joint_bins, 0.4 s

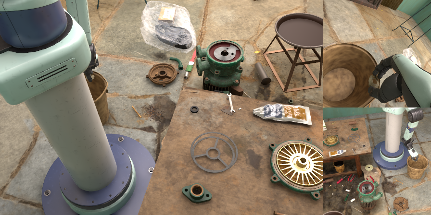R joints -52 108 3 89 -13 -52 -11, 179 326 294, 0 0 -100, 30 95 0, 28, tips 17 25 124, 23 69 125, 6 68 125, -10 43 56, -22 42 51. Camera -54 -648 1187, 32 55 -77, 82 -57 -6

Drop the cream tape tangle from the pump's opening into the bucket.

114 140 140 115 145 129 118 34 128 128 128 128 128 128 128 128 128 128 128 128 128 128 128
